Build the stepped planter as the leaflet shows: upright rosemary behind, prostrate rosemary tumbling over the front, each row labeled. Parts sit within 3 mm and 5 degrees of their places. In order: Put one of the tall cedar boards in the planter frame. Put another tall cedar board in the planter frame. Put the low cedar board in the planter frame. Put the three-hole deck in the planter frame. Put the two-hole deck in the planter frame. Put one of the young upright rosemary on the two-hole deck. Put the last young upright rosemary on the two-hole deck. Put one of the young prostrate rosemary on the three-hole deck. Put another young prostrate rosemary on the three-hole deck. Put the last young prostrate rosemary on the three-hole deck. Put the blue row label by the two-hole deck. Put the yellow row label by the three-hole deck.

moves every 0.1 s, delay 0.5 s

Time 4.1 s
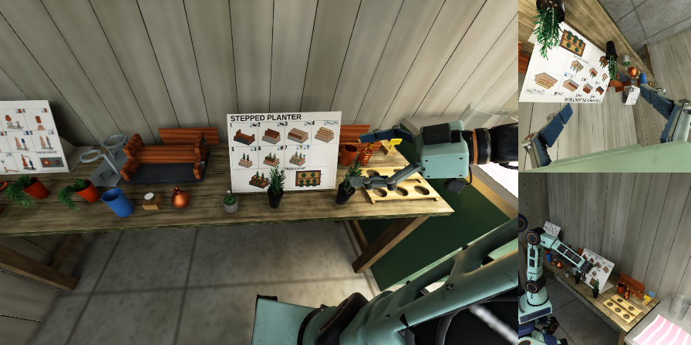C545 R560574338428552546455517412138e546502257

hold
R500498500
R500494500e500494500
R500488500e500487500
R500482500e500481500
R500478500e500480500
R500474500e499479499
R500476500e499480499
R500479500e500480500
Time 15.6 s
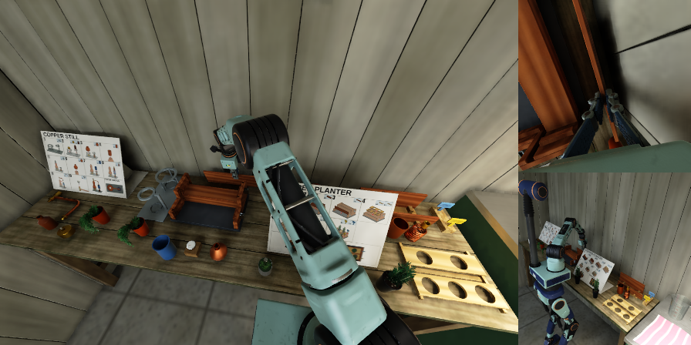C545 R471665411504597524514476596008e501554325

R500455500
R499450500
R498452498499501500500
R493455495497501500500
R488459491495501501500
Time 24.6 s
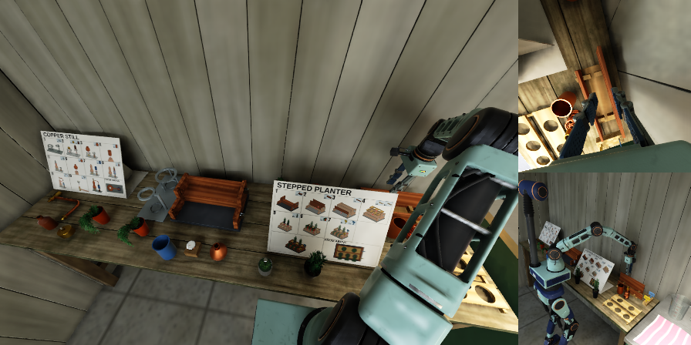C545 R644648380501599513516487598034e592545307

hold
hold
hold
R502503506500499500500
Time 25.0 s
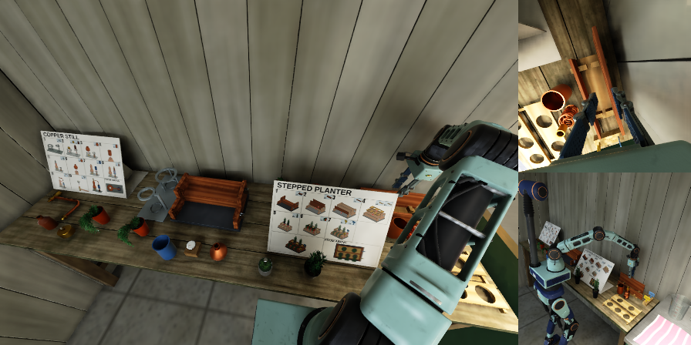C545 R650653379502599512516488598034e595551308

R504507511
R503514511
R502518507
R501517504
R500514502
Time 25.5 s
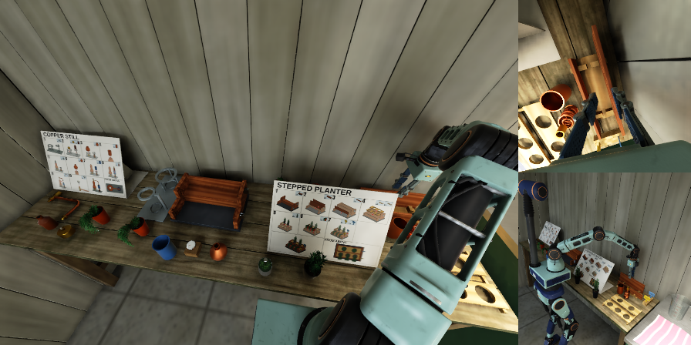C545 R650653379502599512516488598034e596552309

R500509501
R500506501
hold
hold
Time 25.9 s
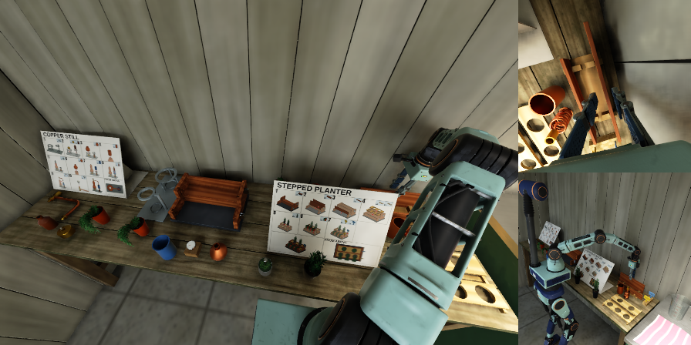C545 R651659383502599511515488598034e597560312

R500500500500500500466
hold
hold
hold
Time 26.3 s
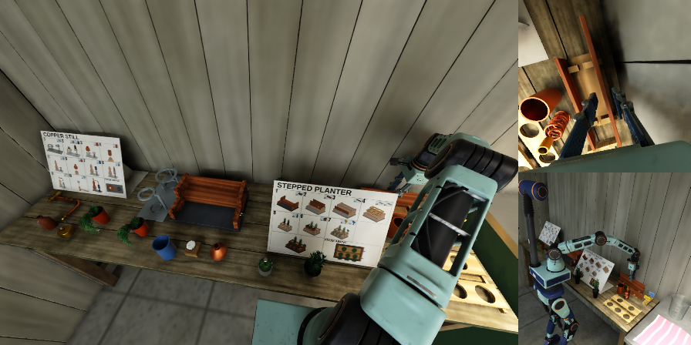C545 R651663383502599512515488598034e597561312

hold
hold
hold
hold
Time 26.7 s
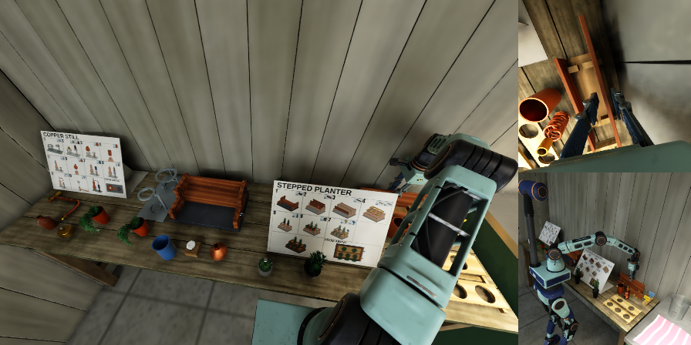C545 R651663384502599512515488598024e597561312

R500488502
R500474502
R501458502
R500450502
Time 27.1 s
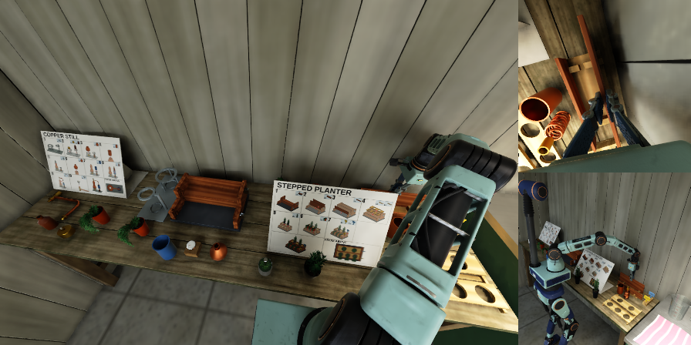C545 R651663383502599511515489598008e597562313

R496448500
R490451500501500500500
R478459500
R466469499501500500500
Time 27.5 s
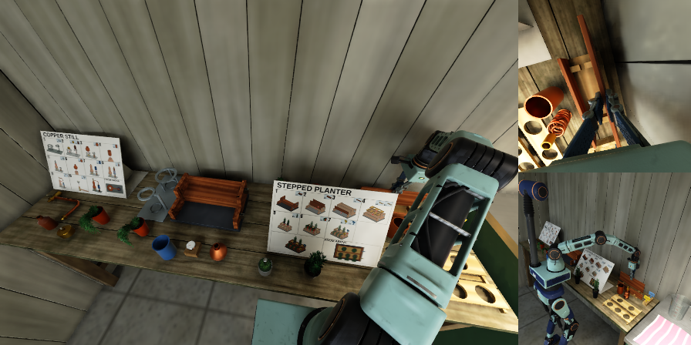C545 R651658383502599511515489598008e597559312

R456479500502500500500
R450488499
R448494499502500500500e470469490
R447498499502500500500e470473490
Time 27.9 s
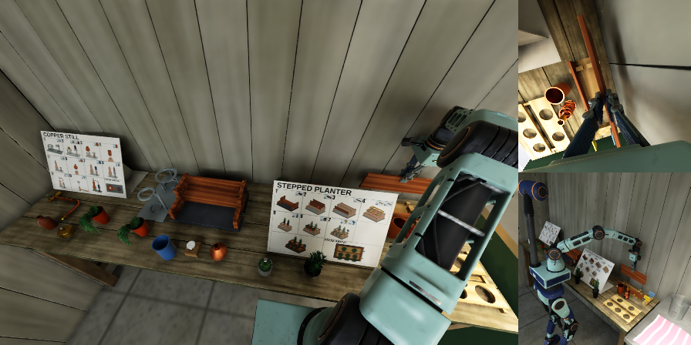C545 R649637383502599513515487598008e593548308

R447499498502500501500e472477490
R447499498502499501500
R448498499502499500500
R447498499502500500500
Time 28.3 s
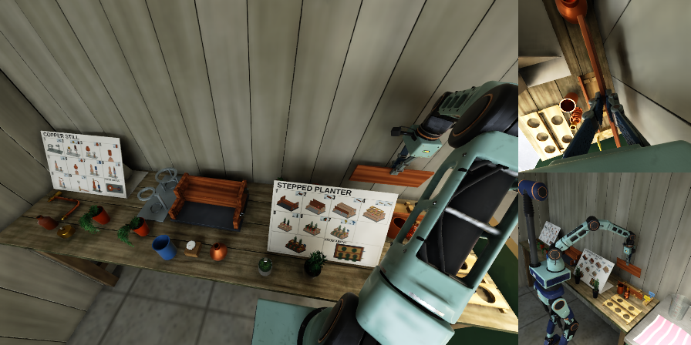C545 R632627383503599516515484598008e582532303

R448499499502500500500
R448499499502500501500
R447499499502500501500
R447499499502500500500
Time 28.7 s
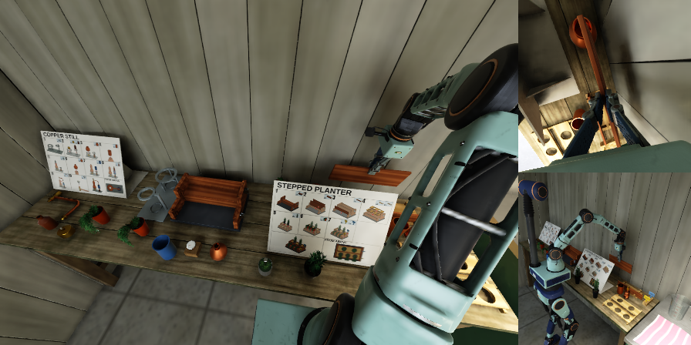C545 R608626383503598519515480597008e569521298

R448499499
R448499499
R447499499500500501500
R449499499
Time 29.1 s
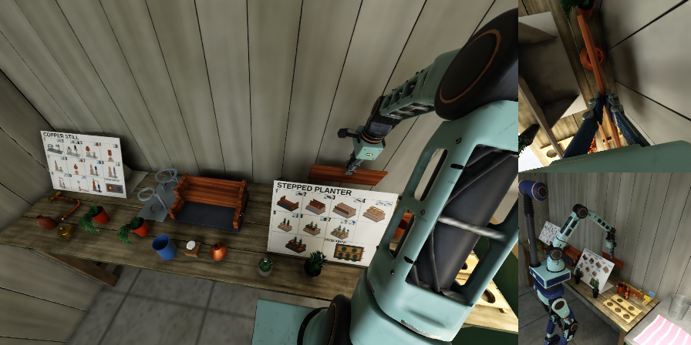C545 R585626382503597523515477596008e558514294

R449498499
R448499499499499501500
R447499499498499501500
R447499499498500501500
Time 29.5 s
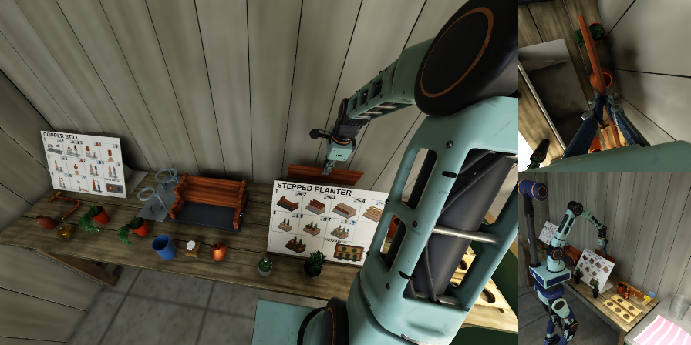C545 R562626382504597525515475596008e549511291

R448499499498500501500
R447499499497500501500
R449499499496500501500
R449499500496500501500
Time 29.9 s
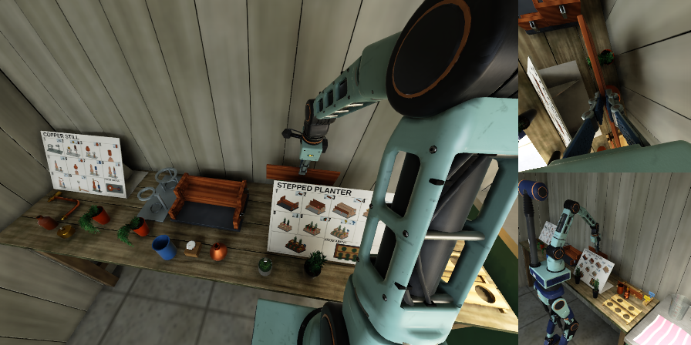C545 R539625381503597524515476596008e541510290

R447499499496500501500
R446499499496500502500
R448500499497500502500
R449500499497500501500
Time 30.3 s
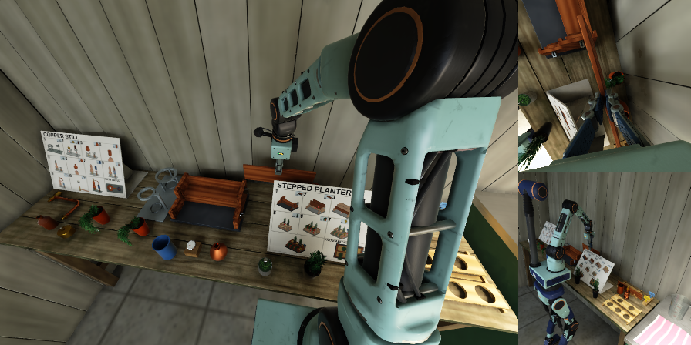C545 R516625380502598520515480597008e534511293

R447499499496500501500
R446499499496500501500
R448500499496500502500
R448501499496500502500
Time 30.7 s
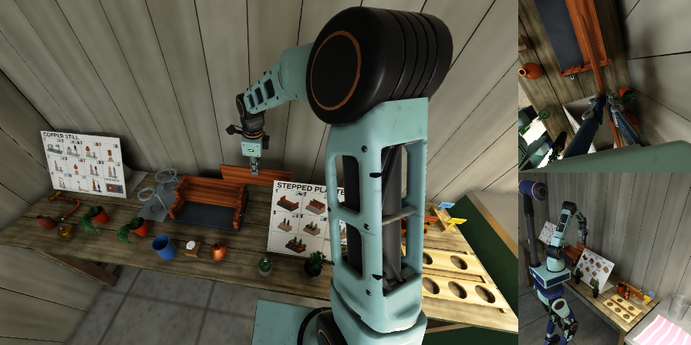C545 R493625380501599514516486598008e526516299

R449504499497500501500
R454508499497500501500
R467511499
R480512500499500502500
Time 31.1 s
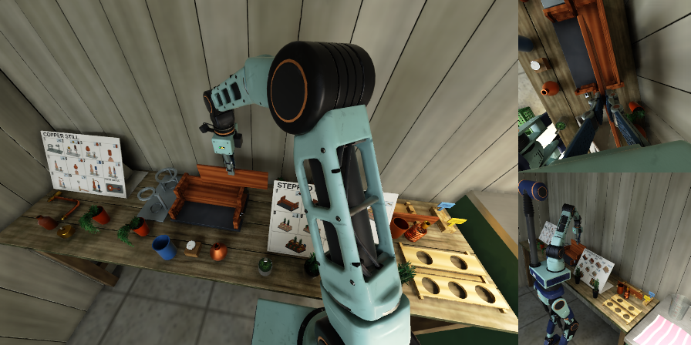C545 R470624379500600508516493598008e516523305

R491510500
R497507500
R500504500500500500500
hold
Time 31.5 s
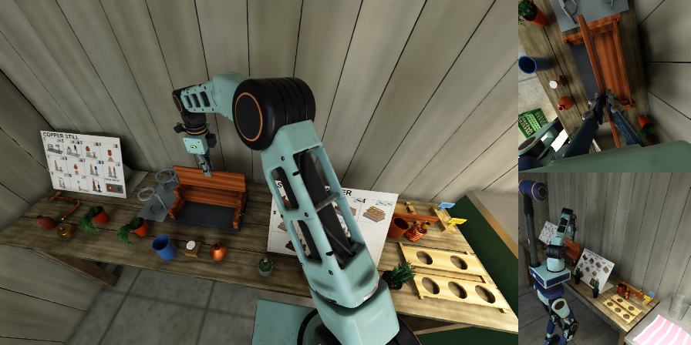C545 R448626378499600501516499599008e504534312

hold
R500499500
hold
hold
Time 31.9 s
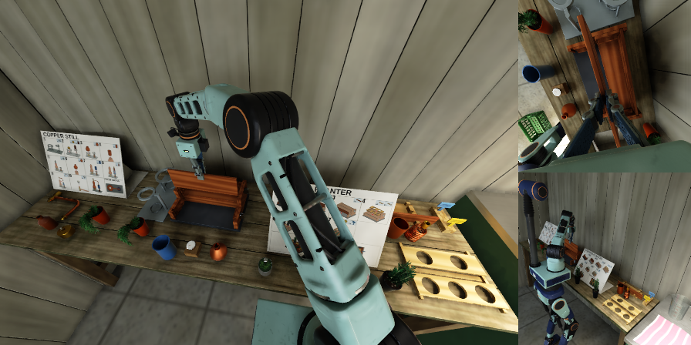C545 R442631378497600500516500599008e501538314

hold
R501503501501500500500
R502505501502500500500
R502506500502500500500
R500505500
R501504499
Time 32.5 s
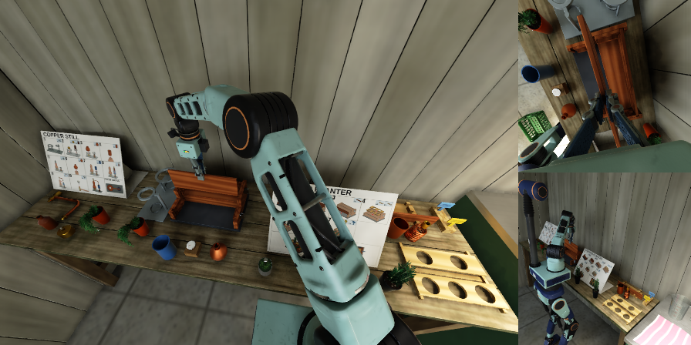C545 R442631378497600500516500599008e501538314

R502503500500500499500
R501504500
R498506500500500498500
hold
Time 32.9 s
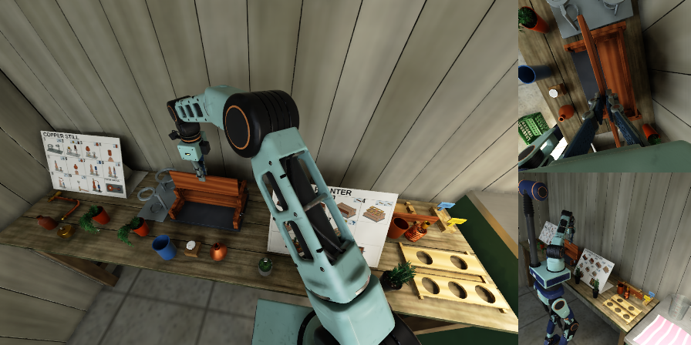C545 R443633378497600503516498599008e501538314

R499501501
R501500500
hold
hold
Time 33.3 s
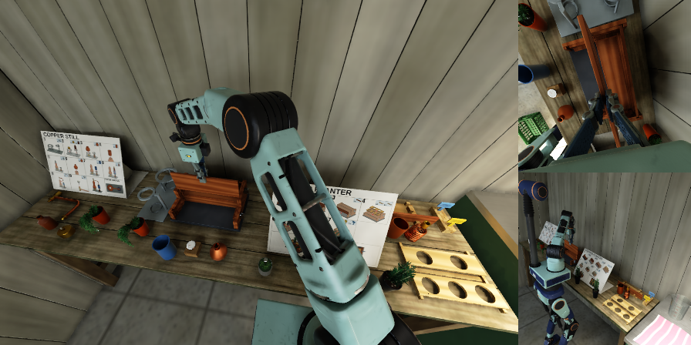C545 R443635378499600502516498599008e501538314

R500510500
R500520500
R500527500e492509503
R500529500e493511505
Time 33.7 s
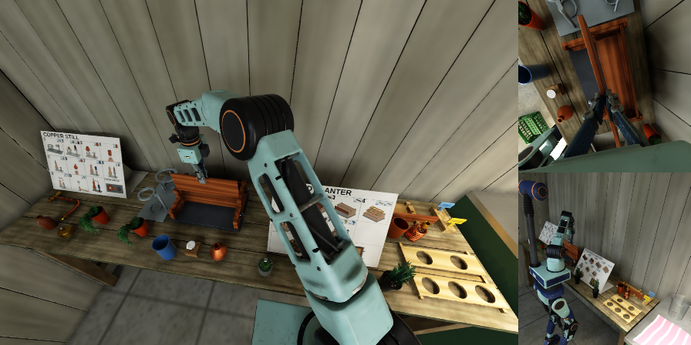C545 R443636378500600502516498599008e499540314

R499529500e495512506
R500529500
R500526500
R500520500500500500500
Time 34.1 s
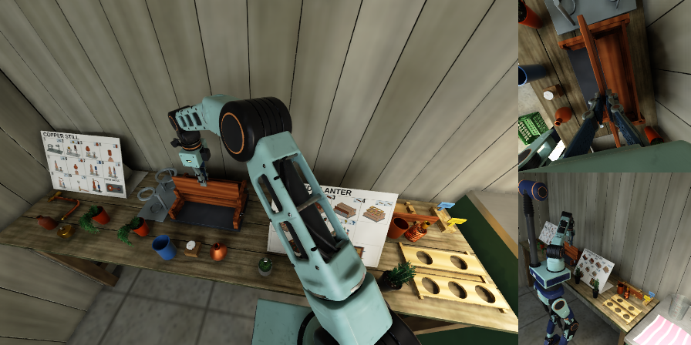C545 R443642378500600502516498599008e499541315

R500513500
R499508500
hold
hold
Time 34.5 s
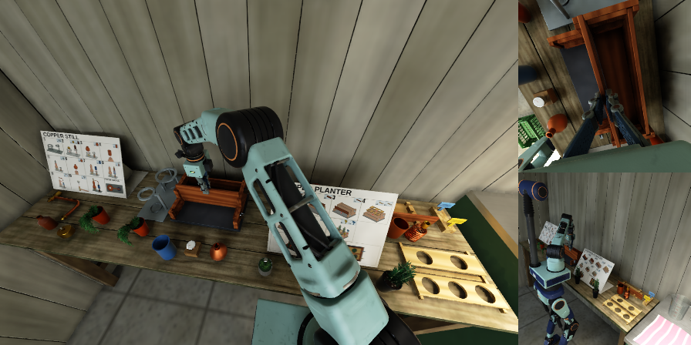C545 R443655378500600502516498599008e496546317

hold
R500501500500500500514
hold
hold
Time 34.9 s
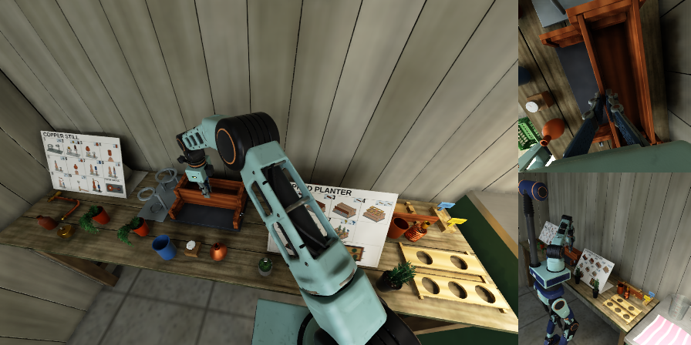C545 R443660379500600502517498599008e495549319

hold
R501493499
R501483499
R505475501
R514475502501500500500
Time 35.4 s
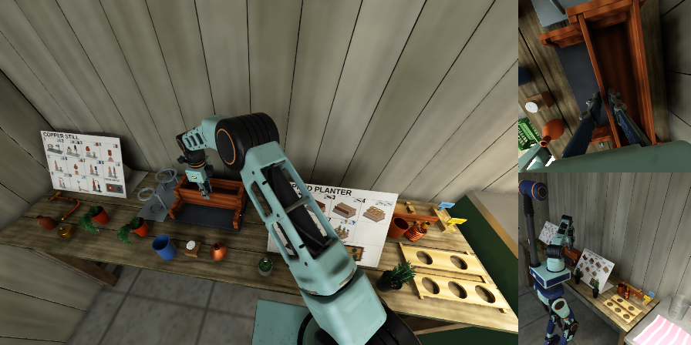C545 R442660379500600502517498599022e495550319

R528479503502500500500
R542485505503500499500
R551491507503500499512
R553496507503500500500
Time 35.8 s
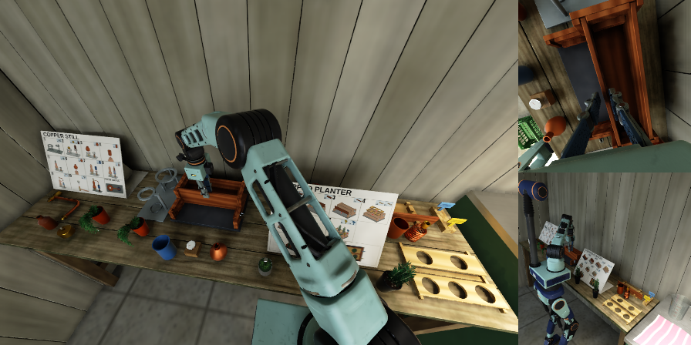C545 R443656378500600503517498599022e496548318

R553498506503500500500
R554499506503500499500
R553500507503499499500
R553500507503500499500
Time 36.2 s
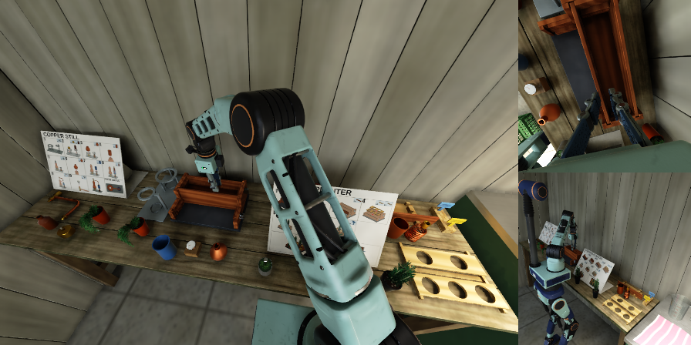C545 R457647380500600507517494598022e503538315

R553500507504500499500
R553500506504500499500
R553500507503500499500
R553500507503500499500
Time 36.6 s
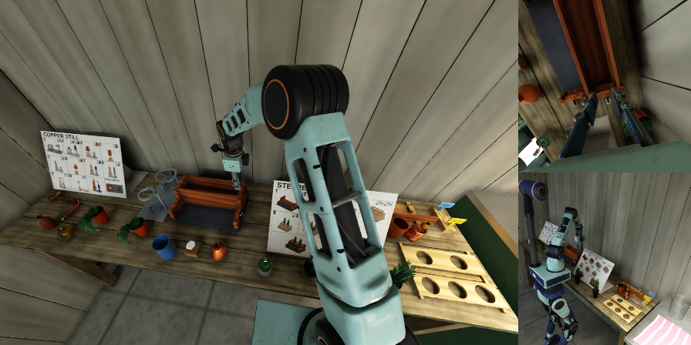C545 R480647383500599512516489598034e515529312

R553500506503500499500
R554499505503500499500
R553499504503500500500
R554500503503500500500
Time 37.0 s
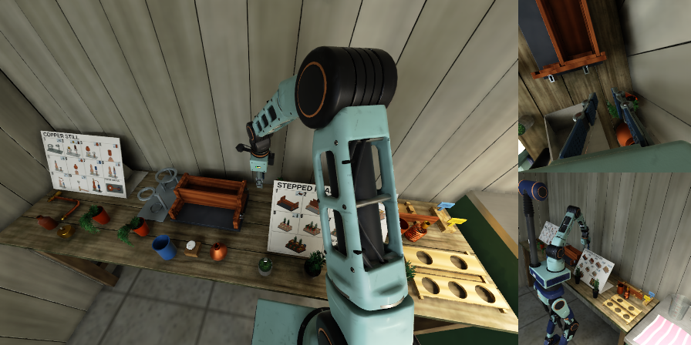C545 R504647387501598517516483597034e526524310

R553500501
R553500499
R554500497500500499500
R554500495
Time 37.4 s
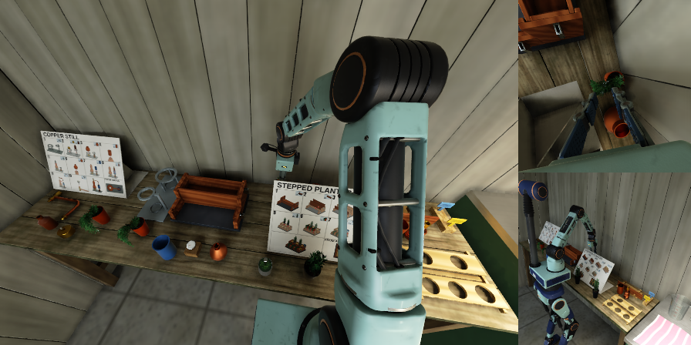C545 R528647389502598522516478596034e537521308

R552500493499500500500
R552500492498500500500
R553500490498500500500e523504495
R552500488497500500500
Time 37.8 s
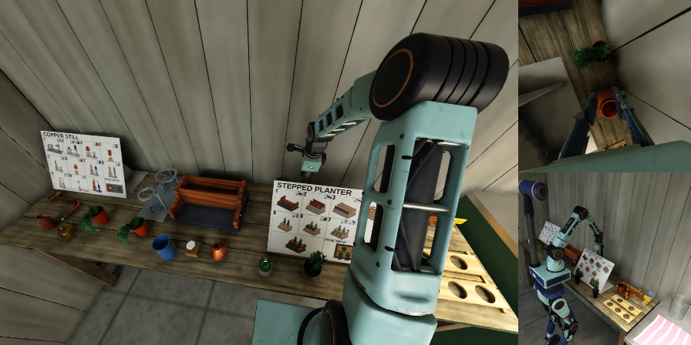C545 R554647389502597524515476596034e553521306

R551500487496500500500
R552500486496500500500
R551500485496500500500
R552500484496500500500
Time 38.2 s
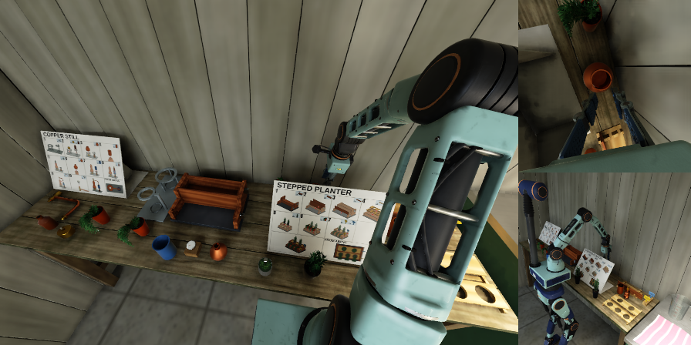C545 R578647386502598522515478596034e564522303

R552500485496500500500
R551500485496500500500
R552500485495500500500
R552500485496500500500
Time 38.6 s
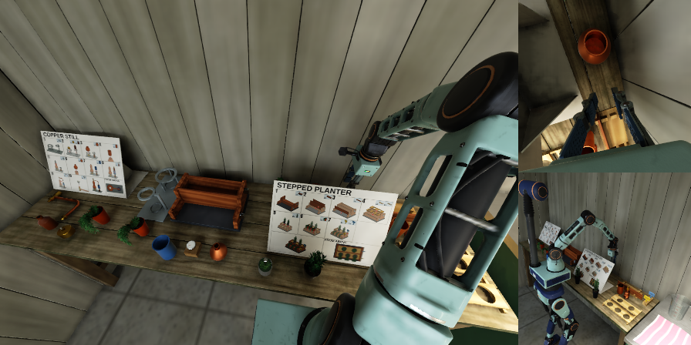C545 R597647381502599517515483597034e572525302

R553501485496500500500
R551502485496500500500
R550506485496501500500
R549513485496501499500
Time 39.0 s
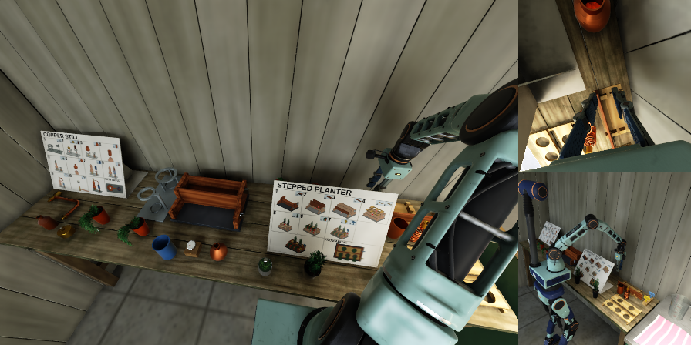C545 R620646374501599511515489598034e583530300

R540522488497500499500
R525530493498500500500
R514532496
R505528499500500499500
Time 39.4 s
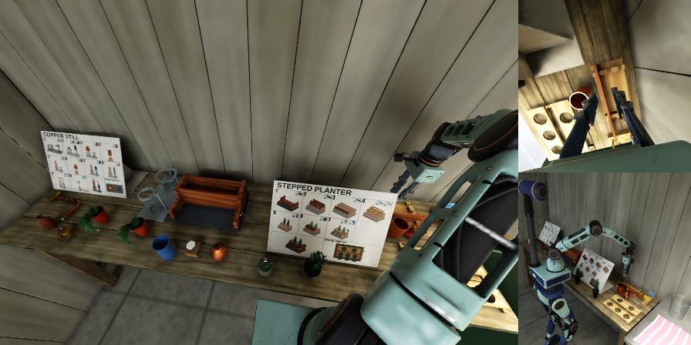C545 R643647367500600504515496599034e594539300

R501519500
R499512501
R500506501
R500503500
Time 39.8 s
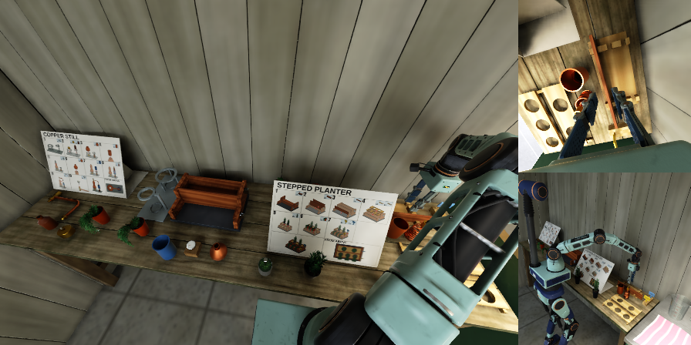C545 R658658363499600500515500599034e603554302

hold
hold
hold
R500509500
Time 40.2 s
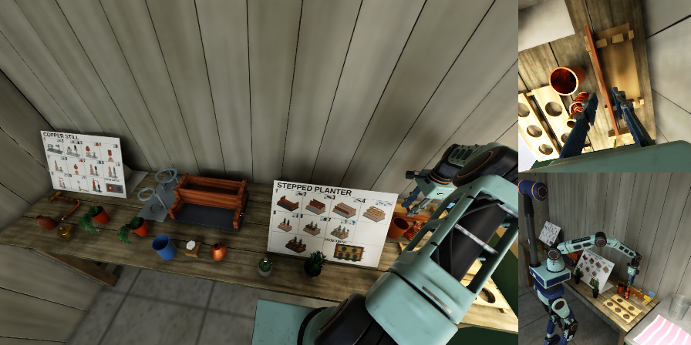C545 R658665363500600500515500599034e604559303

R500518500
R500522501
R501517501
R500513500
R500508500
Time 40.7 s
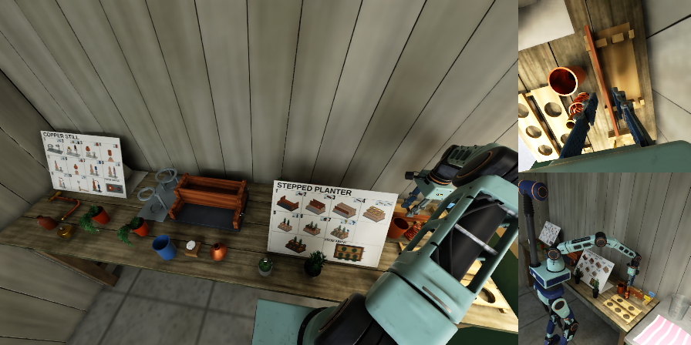C545 R658666363500600500515500599034e604559303

R500504500
hold
hold
R500500500500500500466
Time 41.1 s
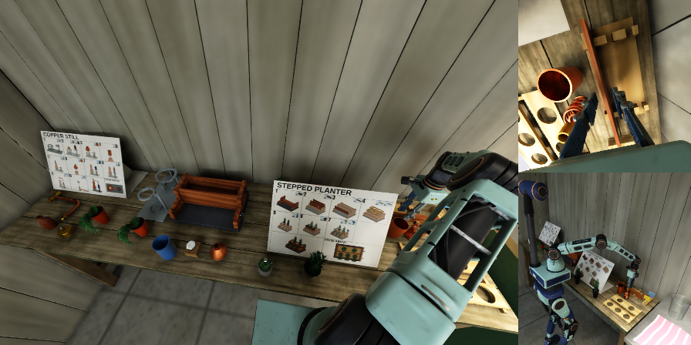C545 R659674363500600500515500599034e606564305

hold
hold
hold
hold
